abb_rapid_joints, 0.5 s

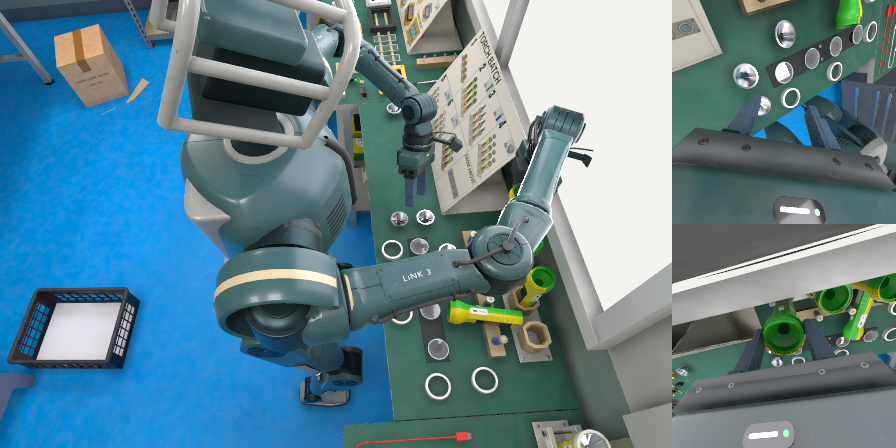R joints 86 -7 -88 51 -95 90 -121, 526 76 220, -1 0 -100, 0 -100 0, 53. L joints 39 65 -62 127 81 -62 21, 316 154 137, -3 -50 -86, -52 -73 44, 62. Torso joints 458. Base. Camera 147 -432 1007, -3 52 -86, 100 -5 -7
T_ROB_R: MoveAbsJ [85.7,-7.4,-87.5,51.3,-94.7,89.9,-121.4], vmax, fine, tool0;
T_ROB_R: g_MoveTo 52.9;
T_ROB_L: MoveAbsJ [38.5,65.0,-61.8,127.4,81.4,-62.4,20.7], vmax, fine, tool0;
T_ROB_L: g_MoveTo 62.0;
Set_torso [458.5];
Set_base [0.0,0.0,0.0];

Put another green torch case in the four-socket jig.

T_ROB_R: MoveAbsJ [85.6,-9.2,-87.7,46.4,-95.0,89.2,-124.9], vmax, fine, tool0;
T_ROB_R: g_MoveTo 43.0;
T_ROB_L: MoveAbsJ [46.7,65.6,-64.4,130.8,71.0,-84.1,54.5], vmax, fine, tool0;
Set_base [0.2,-0.1,0.0];
